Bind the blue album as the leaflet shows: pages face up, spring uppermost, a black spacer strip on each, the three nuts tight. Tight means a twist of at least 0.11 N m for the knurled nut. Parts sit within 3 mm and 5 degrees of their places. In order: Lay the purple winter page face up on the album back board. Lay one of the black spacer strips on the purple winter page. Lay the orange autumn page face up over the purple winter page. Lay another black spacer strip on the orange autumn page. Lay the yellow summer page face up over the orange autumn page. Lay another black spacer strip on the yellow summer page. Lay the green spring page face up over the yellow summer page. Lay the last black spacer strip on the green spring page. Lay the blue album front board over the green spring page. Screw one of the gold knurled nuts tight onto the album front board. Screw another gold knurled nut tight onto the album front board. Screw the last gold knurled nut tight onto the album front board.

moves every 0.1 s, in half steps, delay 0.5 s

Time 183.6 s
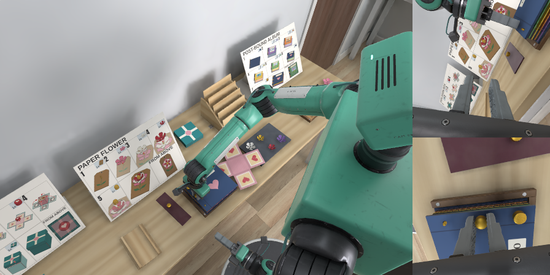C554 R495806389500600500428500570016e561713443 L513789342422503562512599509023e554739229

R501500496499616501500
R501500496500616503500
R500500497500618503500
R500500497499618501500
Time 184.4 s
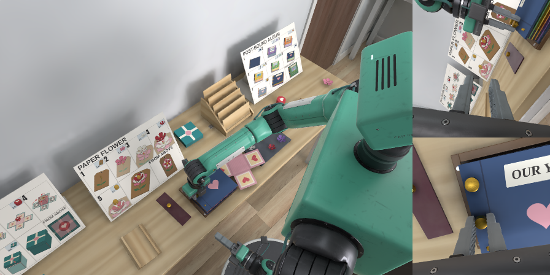C554 R495806389500600500583500556016e573727435 L513789342422503562512599509023e554739229

R500498500501462501500
R500496500500416500500
R501498501500396500500
R501498501500392500500
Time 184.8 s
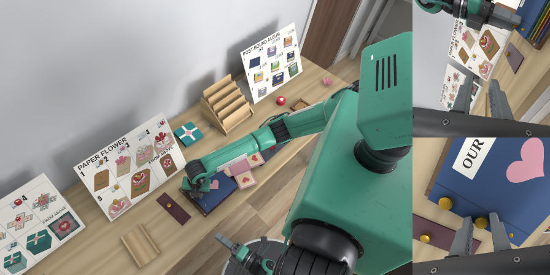C554 R495806389500600500598500481026e579734427 L513789342422503562512599509023e554739229

R503498500500392500500
R501498501501392499500
R501498501500392497500
R501498499499392499500
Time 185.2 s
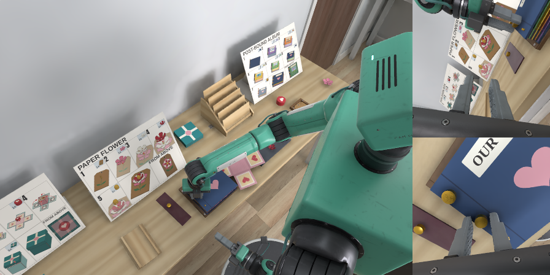C554 R495806389500600500599500514025e578733428 L513789342422503562512599509023e554739229

R503498500499392499500
R503498500500394500500
R501498501500394500500
R503498500500392500500
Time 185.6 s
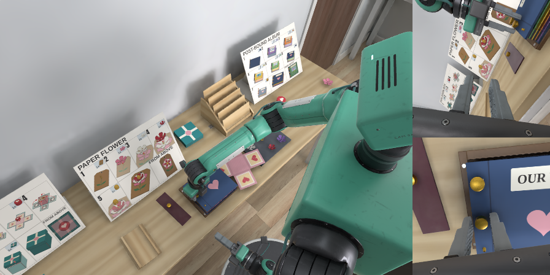C554 R495806389499600500560500580025e572726436 L513788342422503562512599509023e554739229

R501498501501392499500
R501498499500392497500
R501498499499392499500
R501498499499394499500
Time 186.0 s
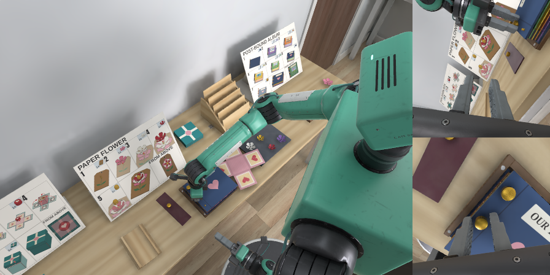C554 R495806389499600500488500599025e567719440 L513789342422503562512599509023e554739229

R501498501500394500500
R500496500500392500500
R501498499501392499500
R501498499501392499500
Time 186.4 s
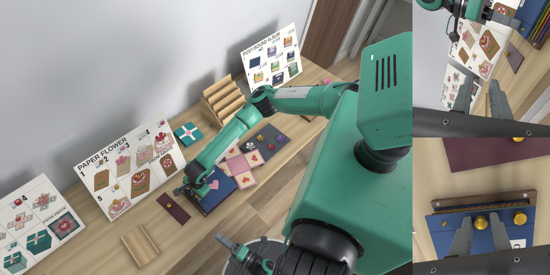C554 R495806389500600500427500569025e561713443 L513789342422503562512599509023e554739229

R503498500500392497500
R501496501499392499500
R500498500499394499500
R501498499501394499500
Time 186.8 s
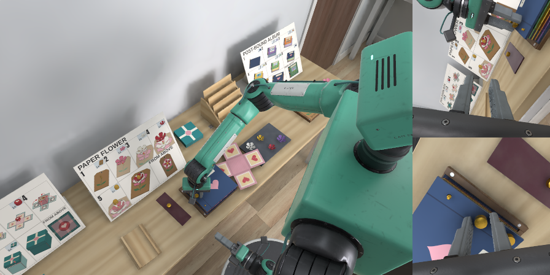C554 R495806389499600500401499488025e556706445 L513788342422503562512599509023e554739229

R501498499501392499500
R503498500500392500500
R501498501499392499500
R501498499501400499500
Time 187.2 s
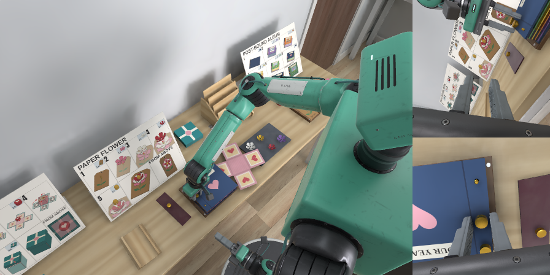C554 R495806389500600500438499422025e550700446 L513789342422503562512599509023e554739229

R501498499501434499500
R503498500500474500500
hold
R503498500
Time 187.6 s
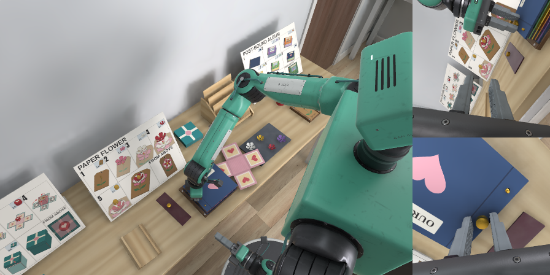C554 R495806389499600500510500400025e545694445 L513789342422503562512599509023e554739229

R501498499500502500475
Re493496496
R501498499500508500500
R501500499500546500500
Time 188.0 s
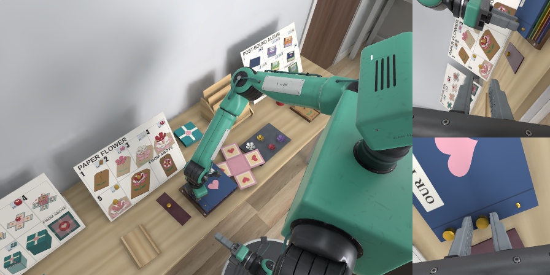C554 R495806389500600500547500412025e542691444 L513789342422503562512599509023e554739229

R503500497500588500500
R503500497500612503500
R503500497500616503500
R503500497499618501500
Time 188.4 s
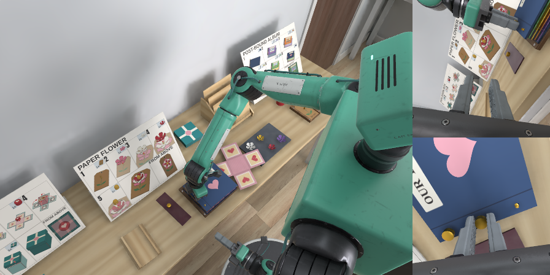C554 R495806389500600500547500411017e542690444 L514788342422503562512599509023e554739229

R503500497499616501500
R501500499499616501500
R501500499499616501500
R501500499500616503500
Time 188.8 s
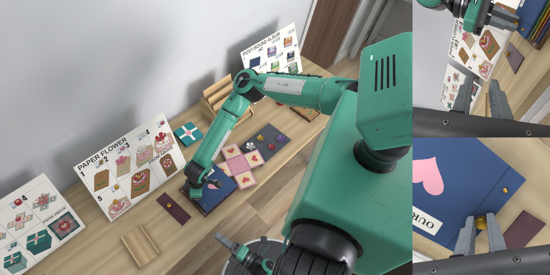C554 R495806389499600500486500401017e544694444 L513789342422503562512599509023e554739229

R501500499500616503500
R501500499500616503500
R501500499499616501500
R503500497500616503500
